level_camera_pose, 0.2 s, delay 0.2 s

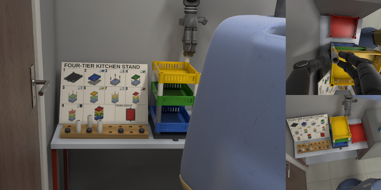R 228 292 1577, 0 100 -6, 9 -6 -99, 23, tips 0 -23 176, 15 24 178, -15 22 177. Camera 641, 2 31 95, 100 -5 0
R557573644500600494509494401023t500500500i500500500m500500500

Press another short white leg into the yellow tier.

R557569644500600494509494401024t500499500i500499500
